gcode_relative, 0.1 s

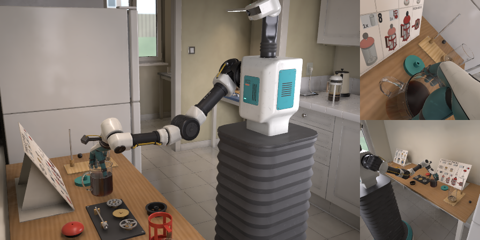R 600 -312 108, 0 0 -100, 10 -100 0, 96, tips 15 -10 124, 22 105 124, 4 98 126, -13 96 121, -28 94 107. Base. Camera 1051 1027 686, -52 -82 -26, -85 53 1

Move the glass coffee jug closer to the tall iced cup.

G91 G1 X-0.3 Y0.1 Z5.5 A0.0 B0.0 C0.0 S81.5
